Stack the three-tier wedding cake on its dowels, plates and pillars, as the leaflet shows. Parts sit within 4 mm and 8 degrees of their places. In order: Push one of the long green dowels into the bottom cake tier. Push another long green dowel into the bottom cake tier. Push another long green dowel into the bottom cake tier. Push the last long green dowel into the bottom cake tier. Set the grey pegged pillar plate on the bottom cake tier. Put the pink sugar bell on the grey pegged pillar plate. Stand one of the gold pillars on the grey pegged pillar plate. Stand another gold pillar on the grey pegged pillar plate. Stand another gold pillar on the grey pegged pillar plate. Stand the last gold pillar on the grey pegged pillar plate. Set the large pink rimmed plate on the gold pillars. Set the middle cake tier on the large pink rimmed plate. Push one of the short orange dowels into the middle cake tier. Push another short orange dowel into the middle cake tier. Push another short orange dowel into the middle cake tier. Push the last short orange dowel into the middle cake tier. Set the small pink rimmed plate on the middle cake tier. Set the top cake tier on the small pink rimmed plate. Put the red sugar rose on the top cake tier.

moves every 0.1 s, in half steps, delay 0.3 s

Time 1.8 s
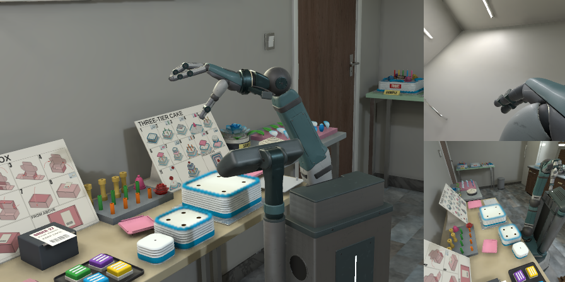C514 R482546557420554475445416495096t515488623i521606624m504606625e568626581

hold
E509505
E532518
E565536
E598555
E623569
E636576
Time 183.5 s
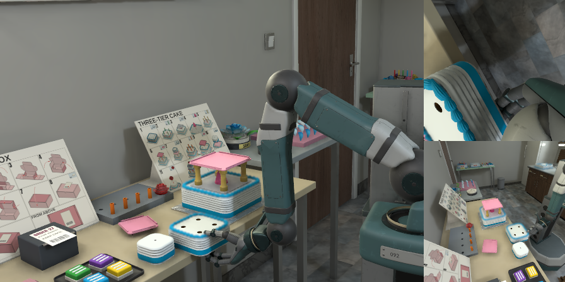C514 R489652571409487539494598519049t515517624i524582625m506579625e540543540

hold
R501488499
R503476497
R503472497
R503470500
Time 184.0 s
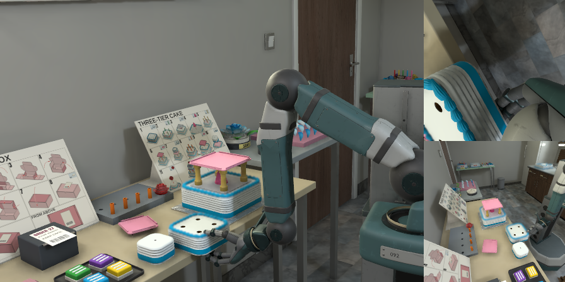C514 R489652571409487539494598519049t515517624i524582625m506579625e541542540

R501462501
R501454501504500501500t495511498i500490499m500493499
R503444500
R503432500506500503500
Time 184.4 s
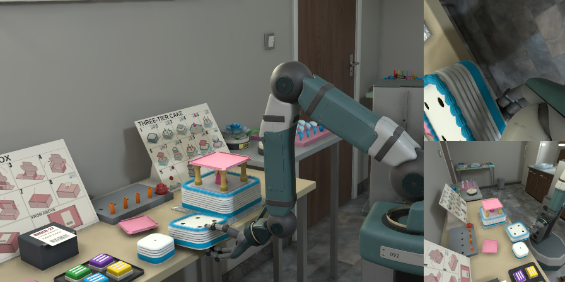C514 R490647570409488539495598518049t519517625i523583625m506579625e544537538

R504426501t494511498
R504424501504500501500
R504424501504500501500
R504422501t494511498i501490500
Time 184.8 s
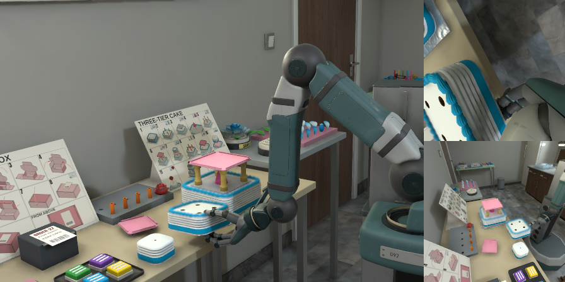C514 R490635570408487538494598519049t519517625i523583625m506579625e551527534

R504424501504500501500
R501424501507498501500
R503432500
R504440501
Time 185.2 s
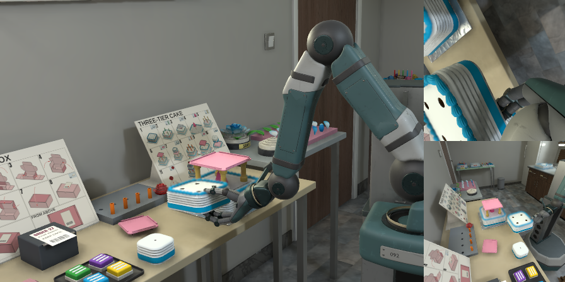C514 R491619570408487538494598520049t518517624i523583625m506579625e564515527

R503454503
R500468503
R500484503
R501492501t495510498
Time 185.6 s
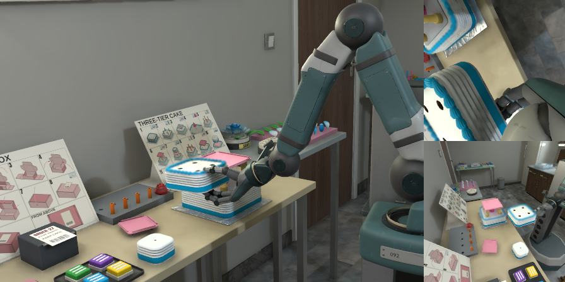C514 R491603569408486537494597522049t516518624i524583625m506579625e579506518

hold
hold
hold
R501498501504500501500
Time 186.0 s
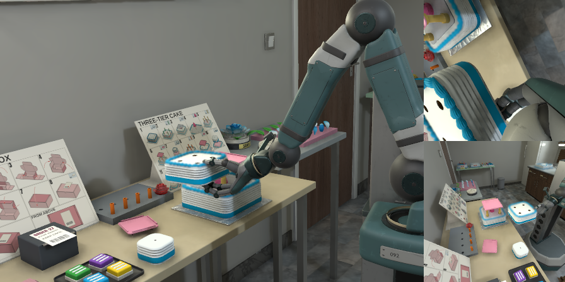C514 R491601569408486537494597522049t516518624i524583625m506579625e581506518

B497500497
B488500487
B476501473
R505496510 B464501461
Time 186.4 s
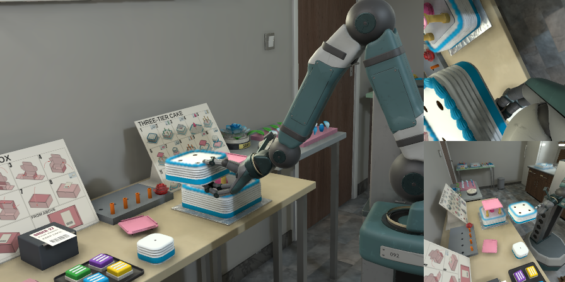C514 R491600569408486537494597522049t515517624i524583625m506579625e581506518

B453502451
B445503441
R505498504 B440503435
R503498502 B438503432
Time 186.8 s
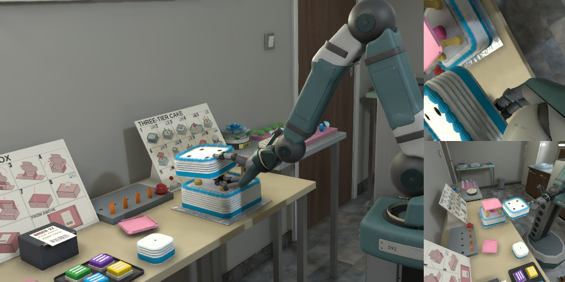C514 R500601587411486544496597523049t514517624i524582626m506579624e586506528

B438504430
B441504432
B446503440
B454502450
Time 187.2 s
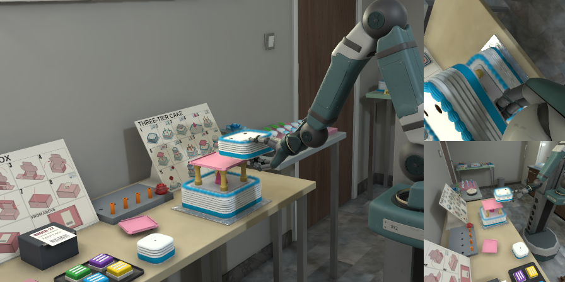C514 R531601629421486560500597523049t514517624i524582626m506579625e602506555

B463502459
B475501471
R499496498504500501500 B487501486
hold
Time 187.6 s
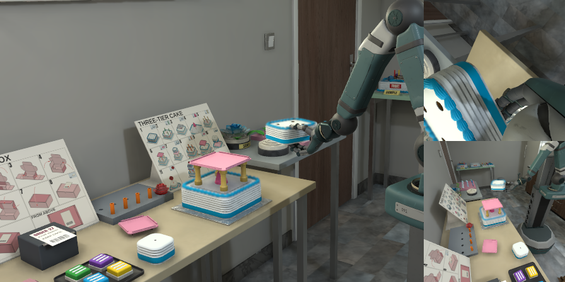C514 R566601663434486574505597523049t514517624i524583626m506579625e623506576

hold
hold
hold
hold
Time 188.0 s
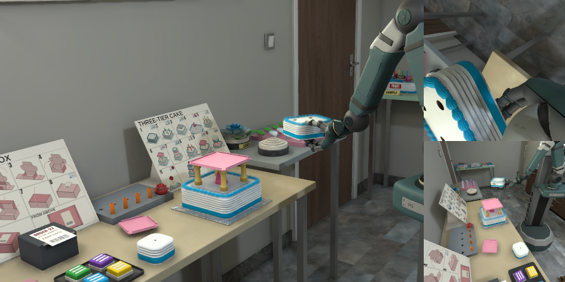C514 R577600671438485577505597523049t514517624i524583626m506579625e629506582

R502498501
hold
Rt498511498m501492499
hold
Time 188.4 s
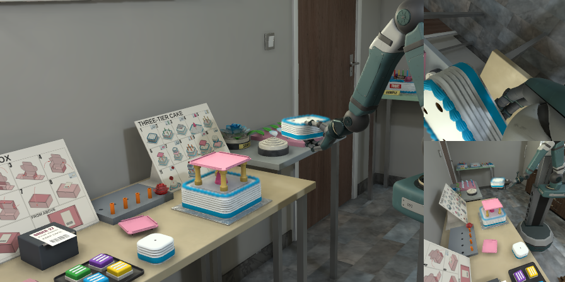C514 R577600671439485577505597523049t514517624i524583626m506579625e629506582

R500498500 B500500500
E510500
E533500
E566500
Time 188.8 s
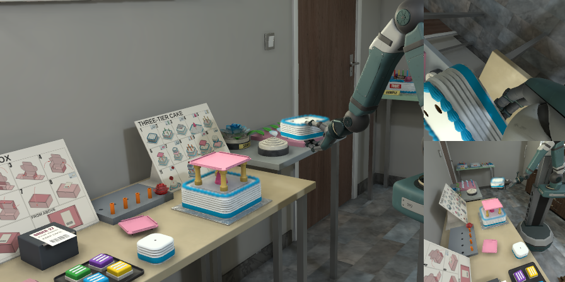C514 R577601671439485577505597523049t515517624i524583626m506579625e629506582

E598500
E620500
E626500
E616500
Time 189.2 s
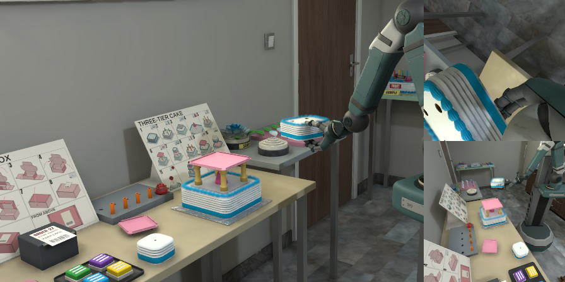C514 R577601671438485577505597523049t515517624i524583626m507579625e629506582

E591500
E556500
hold
hold
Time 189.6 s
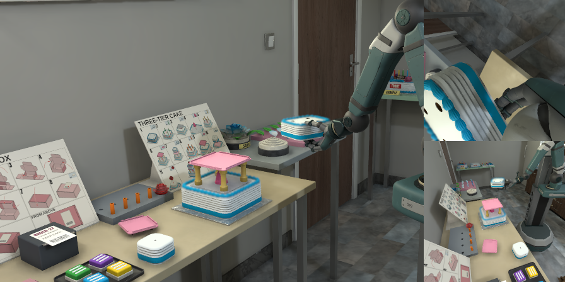C514 R577601671438485577505597523049t515517624i524583626m507579625e629506582

hold
hold
hold
hold
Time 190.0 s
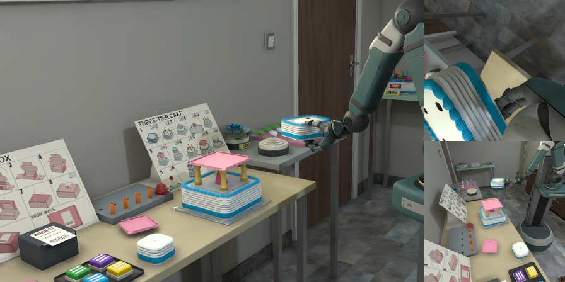C514 R577601671438485577505597523049t515517624i524583626m507579625e629506582

R489498492503496501500
R473498483502492499500
R459498474504488498500
R450498469504486500500
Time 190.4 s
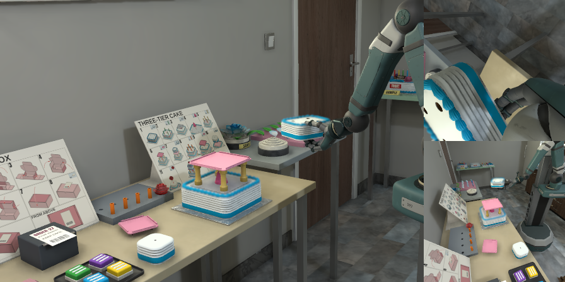C514 R577601671438485577505597523049t515517624i524583626m507579625e629506582

R445500463503486501500
R442500462502484499500
R442500462504484498500
R440500463504484500500
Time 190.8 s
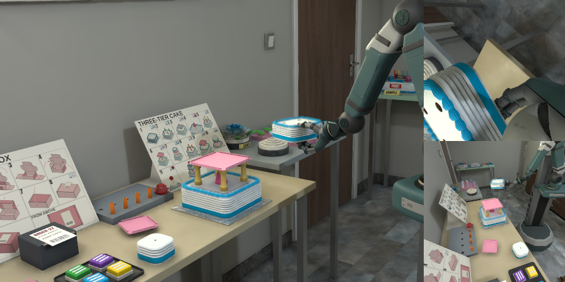C514 R569601666433485572504597523049t515517624i524583626m507579625e627506581

R439500462503484501500
R439500462502484499500
R439500462502484499500
R439500462503484501500
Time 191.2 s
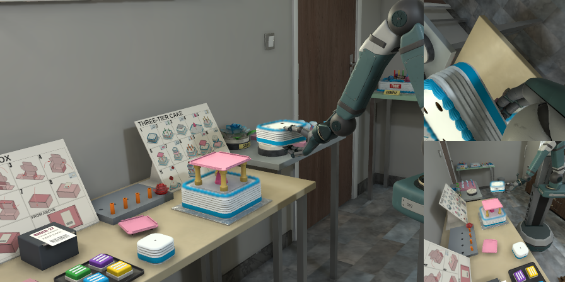C514 R556602657424485564501597524049t515517624i524583626m507579625e623506580

R439500462504486500500
R442498462504486500500
R442498462503486501500m499493500
R439500462503486501500
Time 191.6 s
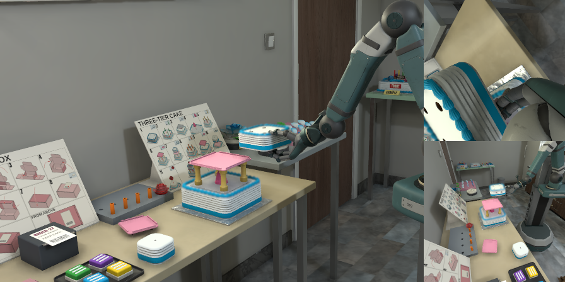C514 R540602647417486553498597523049t515517624i524583626m507579625e618508579

R439500462503486501500
R442498462503488501500
R449500468503488501500
R456500471504490500500
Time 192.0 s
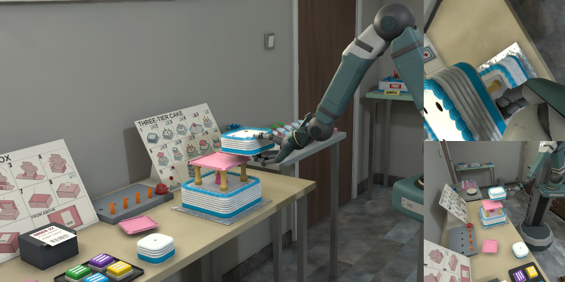C514 R527603639411486544496597523049t515517624i524583626m506579626e613509578

R467498479503492501500
R477498487503496501500
R489496492
hold
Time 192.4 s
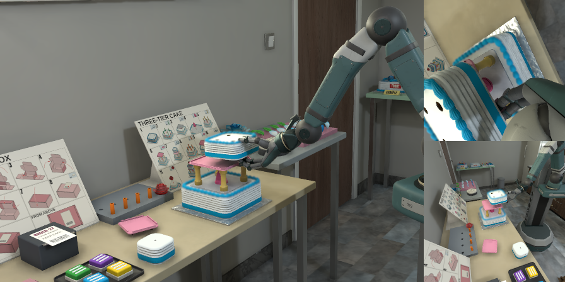C514 R516603632408486537494597523049t515517624i524583626m506579626e608511578

hold
hold
hold
hold
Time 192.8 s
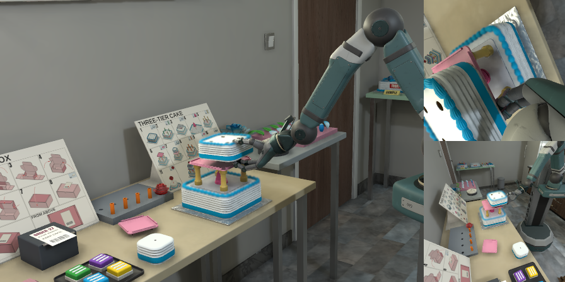C514 R513603630407486535494597522049t515517624i524583626m506579626e608511577

R502498504
hold
hold
R504496503
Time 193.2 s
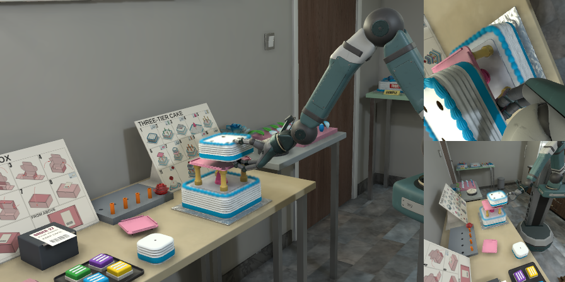C514 R513603630407486535494597522049t515517624i524583626m506579626e608511577

hold
hold
R506502512503502501500
R513508520503504501500
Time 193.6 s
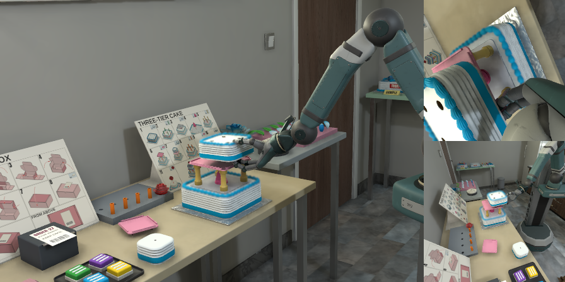C514 R514603630407486535494597522049t515517624i524583626m506579626e608511577

R512516519503504501500
R508518511
R505516506503502501500
R503512505
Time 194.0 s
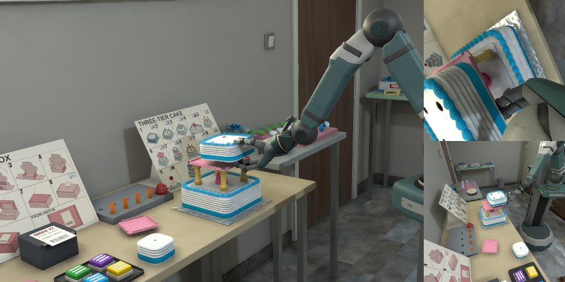C514 R515604632408486537495597523049t515517624i524583626m506579626e607512578

R502510504
R501506502
R503502501
hold
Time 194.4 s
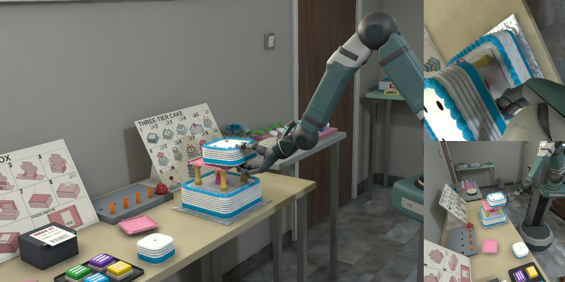C514 R516609634408487538495597523049t515517624i524583626m506580626e605514580

hold
hold
R501498502500500500500t498506499i500495500m501496499
Rt501500500i500499500m500499500
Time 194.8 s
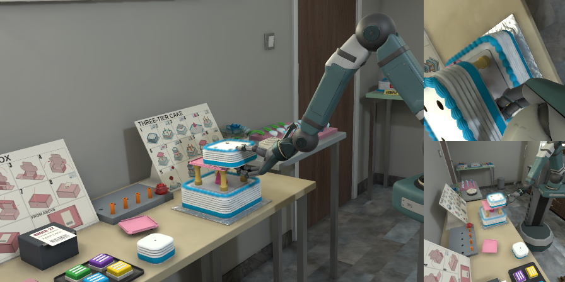C514 R516610634408487538495597523049t515517624i524583626m506580626e604514581

Rt500498500i500502500m500502500
Rt500496500i500504500m500504500
Rt499487500i500510500m500510500
Rt499484499i500513499m500513499
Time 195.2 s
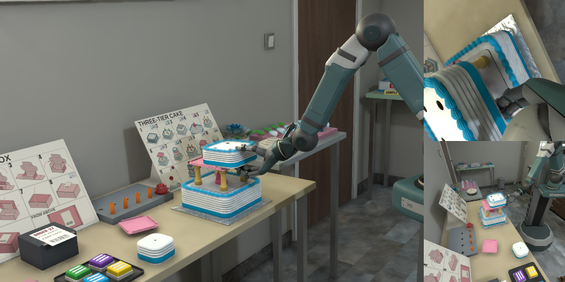C514 R516610634408487538496598522051t516517624i524584626m506580626e604514581

Rt499488500i500510499m500510499
Rt500495500i500500499m500503500
R510502493i500495500m501499500
R524502481
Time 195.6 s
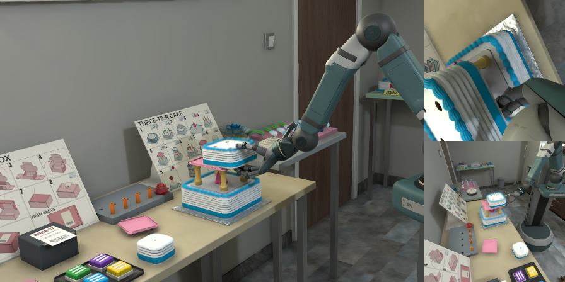C514 R516610634408487538495597523071t515506625i524594626m506590626e604514581

R532500474500498500500
R534500474
R524500481
R511500490
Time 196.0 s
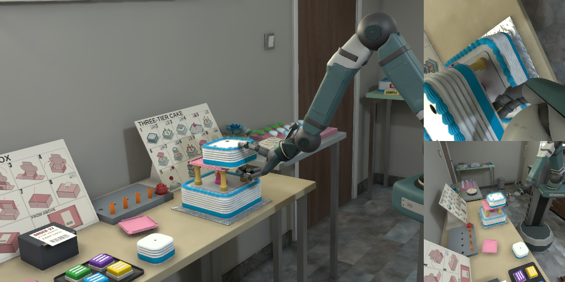C514 R518610632408487538495597522077t515501624i524593625m506593625e605513580

hold
hold
hold
hold
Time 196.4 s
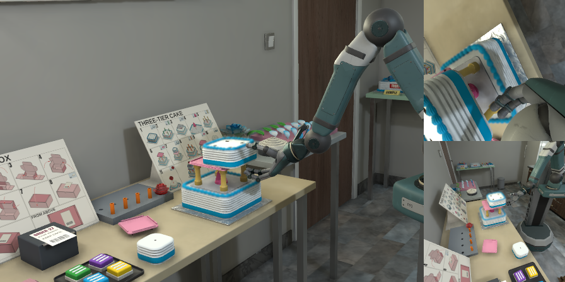C514 R523610628408487537495597522077t515501625i524593625m507593625e608512578

hold
R497500499
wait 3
R503482496
R505464497
R508462503
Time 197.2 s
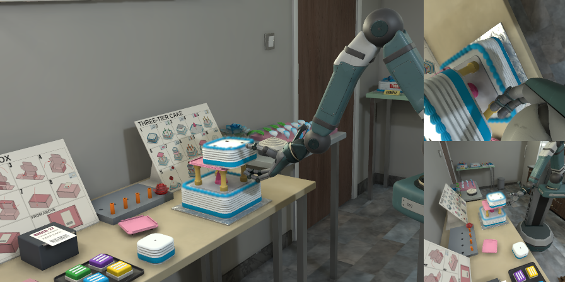C514 R523610628408487537495597522077t515501625i524593625m507593625e608512578

R510472511500502500500
R507484521500504500500
R502492526500504500500
R491496523500504500500
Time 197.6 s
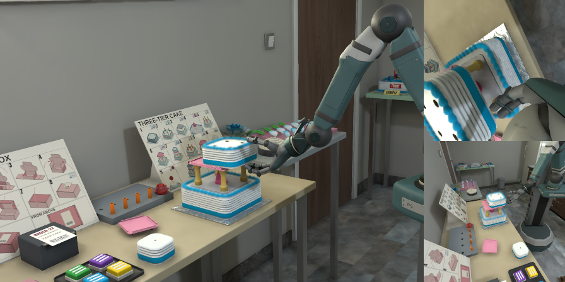C514 R524604628408487537495597523077t515501625i524593625m507593625e614508575

R483500520
R479500520
R476500519
R478498518
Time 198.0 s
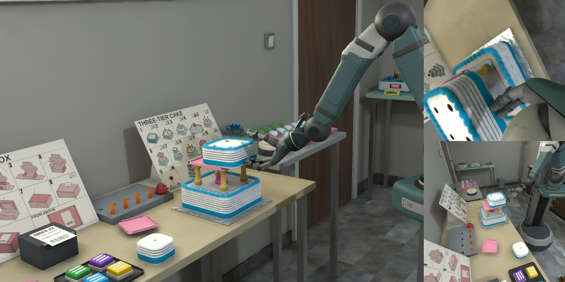C514 R524602633409487540496597523077t515501625i524593625m507593625e613509577

R481498516i500499501
R486500512
R488502511
R490504507500500500500
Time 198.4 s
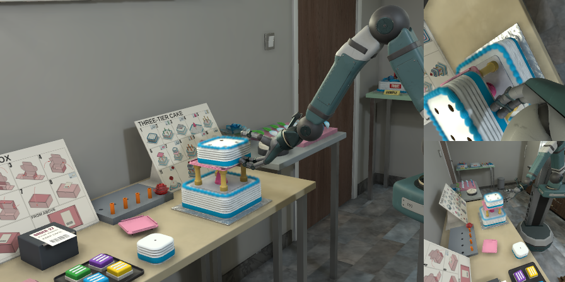C514 R519602636409487540496597523077t515501625i524593625m507593625e611510578

R496506505
R498506501
Ri501501499
hold
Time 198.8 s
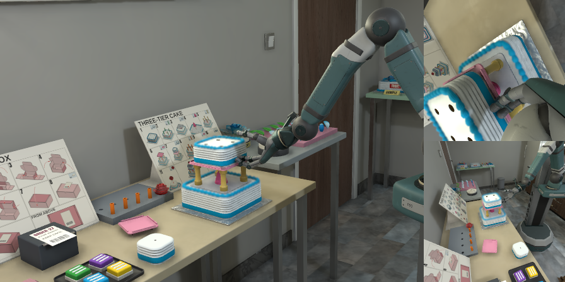C514 R517602639409487540496597523076t515501625i524591626m507593625e609511580

hold
R512494494502500499500i500502500
R522486486505496497500
R521474489518488486500i500501500
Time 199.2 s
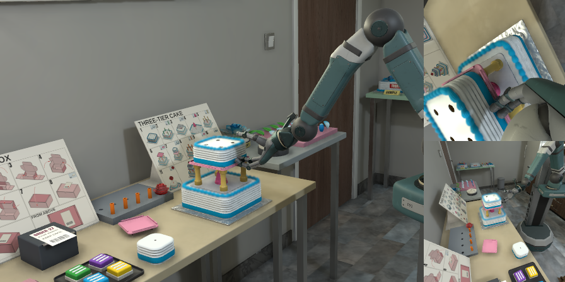C514 R517603639409487541496597523076t515501625i524591625m507593625e608512580

R513466495531480473500i500499500
R509456500536474465500
R509450500539472462500
R507452501539470462500
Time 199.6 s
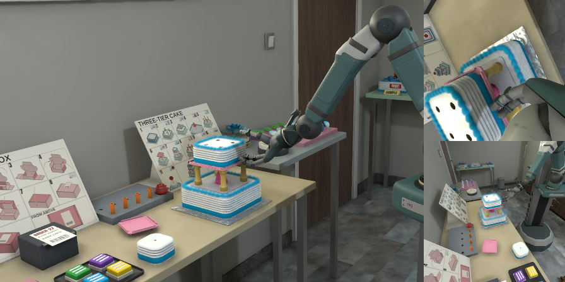C514 R520600637407489536500596529077t515501625i524593625m507593625e613509578

R504458503540468464500
R500466504540466464500
R499472503540466464500
R497478504538464465500
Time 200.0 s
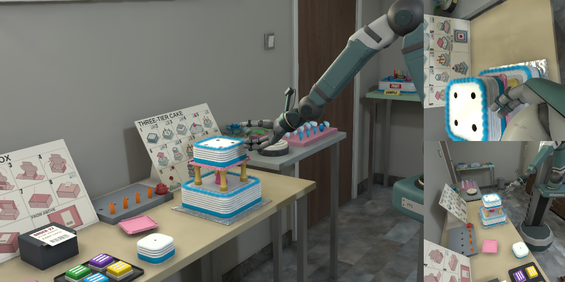C514 R522590636401511513517578560077t515501625i524592625m507593625e624505572

R496480505538464465500
R494480505538462465500
R494482505536462465500
R495484503533462467500
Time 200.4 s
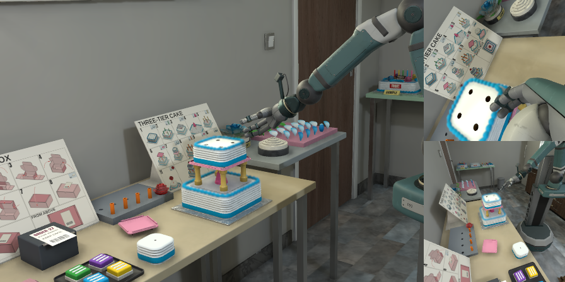C514 R522586636406534496516555582077t515501625i524592625m507593625e626504571

R494486501529464469500
R494488501524470476500
R495492503517478485500
R498496501509488491500
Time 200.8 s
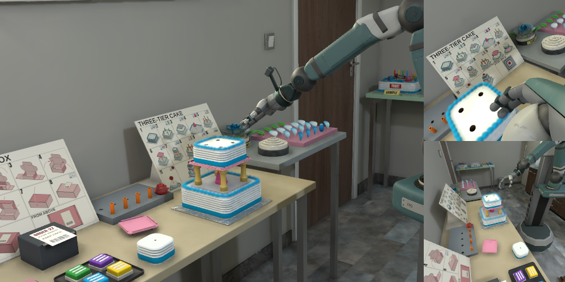C514 R521583636422560484502528596077t515501625i524592625m507593625e627504571

hold
hold
hold
B503500497
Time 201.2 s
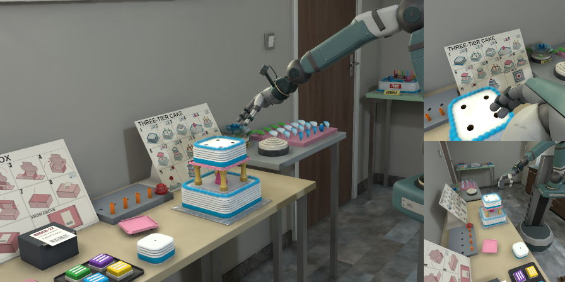C514 R521581637434572481488515598077t515501625i524592625m507593625e626504571

B510500490
R497500499 B521500478
B533499466
R497502499 B543498456
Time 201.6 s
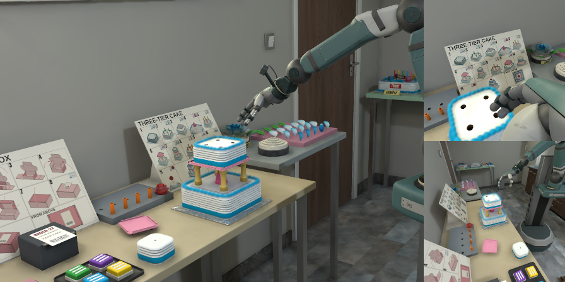C514 R520581637434572482489515598077t515501625i524592625m507593625e625504570

R498502501 B551498449
B557497443
R498500501500500500500 B561496438
B564496436
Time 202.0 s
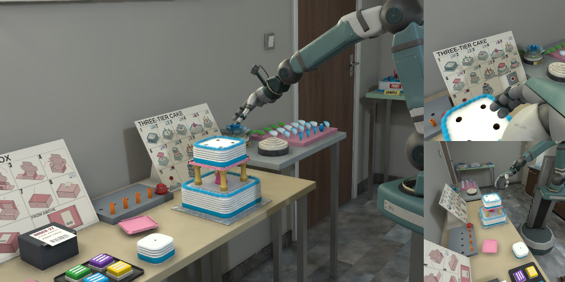C514 R516581644432572489500515599077t515501625i524592625m507593625e615504567

R501500502 B565496437
B564496437
B560496441
B554497447
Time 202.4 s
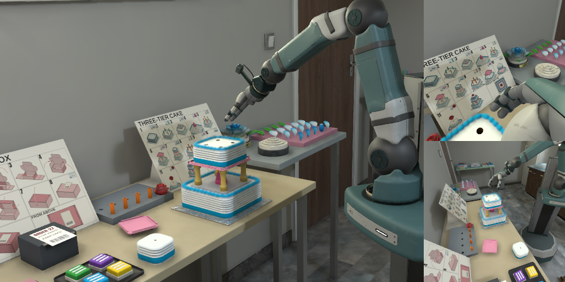C514 R509581657431572502519515597077t515501625i524592625m507593625e592504563

B546498455
B538498463
B528499472
R500500500 B517499483
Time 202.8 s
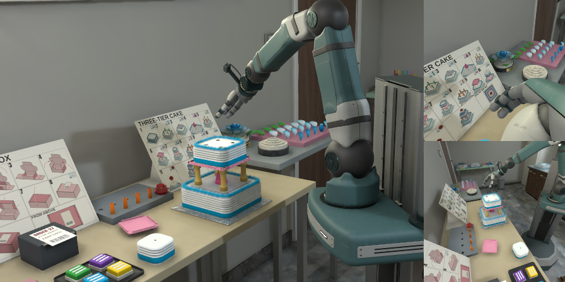C514 R504581671433573515537515592077t515501625i524592625m507593625e564504563

hold
R503498499
hold
hold
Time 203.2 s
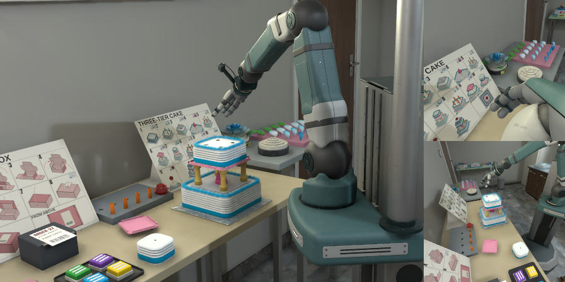C514 R503581676434573519542515589077t515501625i524592625m507593625e557504564

R496500500501498498500i500498500m500499500 B500500500
R479498497502488492500t500511500i500487500m500488500
R455498494506474482500
R430498493511462474500t500511500i500488500m500488500
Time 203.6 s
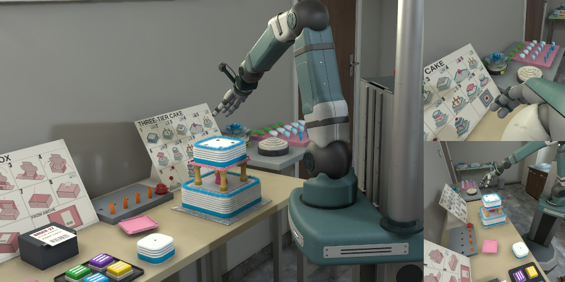C514 R503581675434573519542515589077t515501625i524592625m507593625e557504564

R411498489514452469500t500510500i500488500m500488500
R404498485515448467500t500510500i500488500m500488500
R402496484515448467500t500509500i500488500m500488500
R400496485517448468500t500510500i500495500m500494500
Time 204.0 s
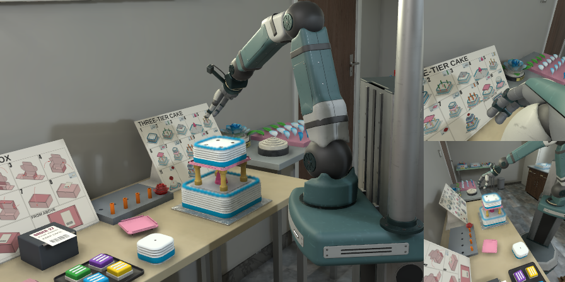C514 R492581674443581510522504597053t515512625i524579625m507580625e555505566

R400498485518446469500t500510500i500496500m500494500
R403504483520448470500t500503499i499497499m500497499
R409508481522448471500t500504500i500498500m500497500
R415518483523448469500t500504499i499498500m500498499
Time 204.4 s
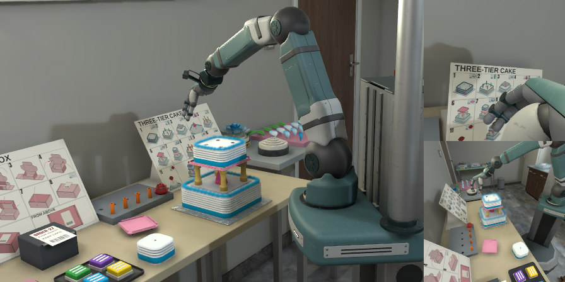C514 R472581671464593501482492598029t515523625i524567625m507568626e547508572

R423532485522450471500t501510498i499496500m499496499
R432556486516466481500t500502500i500499500m500499500
R440576488507480492500t500498500i501501500m500501500
R455590490t499496501i501503500m500502501
